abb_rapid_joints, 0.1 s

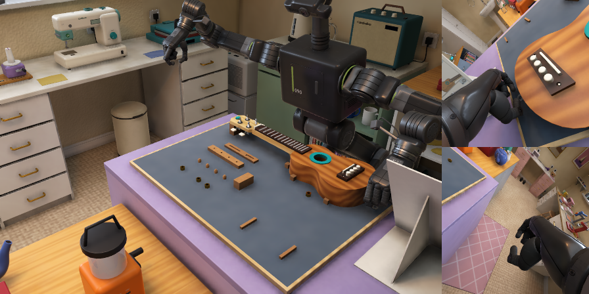R joints 122 82 -73 114 -91 92 -148, 424 -385 179, 0 0 -100, 100 0 0, 10, tips 18 29 107, 18 65 107, 6 44 74, -10 40 66, -22 39 59. L joints 141 101 -116 110 81 -70 11, 417 501 30, 0 0 -100, -100 -1 0, 8, tips 17 -30 106, 18 -64 108, 7 -44 74, -10 -40 66, -21 -39 60. Torso joints 166. Base. Camera 1245 870 686, -55 -66 -51, -77 64 -1
T_ROB_R: MoveAbsJ [121.6,81.6,-73.5,114.1,-91.5,91.8,-148.0], vmax, fine, tool0;
T_ROB_R: g_MoveTo 10.0;
T_ROB_R: Set_thumb [17.6,29.4,106.6];
T_ROB_R: Set_index [17.5,65.0,107.4];
T_ROB_R: Set_middle [6.5,43.6,73.8];
T_ROB_R: Set_ring [-10.0,40.0,65.8];
T_ROB_R: Set_little [-21.5,39.4,59.3];
T_ROB_L: MoveAbsJ [141.5,101.2,-115.8,110.1,81.1,-70.2,11.1], vmax, fine, tool0;
T_ROB_L: g_MoveTo 8.5;
T_ROB_L: Set_thumb [17.2,-30.1,106.1];
T_ROB_L: Set_index [18.0,-63.7,107.7];
T_ROB_L: Set_middle [6.5,-43.6,74.1];
T_ROB_L: Set_ring [-9.9,-40.1,66.2];
T_ROB_L: Set_little [-21.2,-38.9,59.5];
Set_torso [165.7];
Set_base [0.0,0.0,0.0];

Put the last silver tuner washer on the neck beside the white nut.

T_ROB_R: g_MoveTo 10.5;
T_ROB_R: Set_thumb [17.7,28.9,106.0];
T_ROB_R: Set_index [17.4,64.8,107.4];
T_ROB_R: Set_middle [6.5,43.8,73.4];
T_ROB_R: Set_ring [-10.0,39.9,65.7];
T_ROB_R: Set_little [-21.2,39.4,58.6];
T_ROB_L: MoveAbsJ [140.4,102.0,-117.0,110.4,80.7,-67.6,10.4], vmax, fine, tool0;
T_ROB_L: g_MoveTo 8.7;
T_ROB_L: Set_thumb [17.2,-29.9,106.1];
T_ROB_L: Set_index [18.2,-63.0,107.6];
T_ROB_L: Set_middle [6.5,-43.7,73.5];
T_ROB_L: Set_ring [-9.9,-40.0,66.1];
T_ROB_L: Set_little [-20.9,-38.9,59.5];
Set_base [0.2,0.0,0.0];
